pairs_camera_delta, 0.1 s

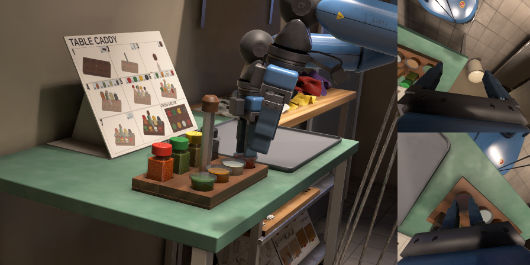R 105 37 1454, -8 97 22, 41 24 -88, 24. L 107 9 1091, -25 94 25, -20 20 -96, 94. Base. Camera 422, 8 -97 -23

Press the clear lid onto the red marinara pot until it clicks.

R: position x=+14 y=-32 z=-1 rotation rx=-0.1 ry=+1.5 rz=+0.4 grip=+40 | L: position x=-1 y=-1 z=+0 | base forward=+0 left=+0 turn_left=+0.0
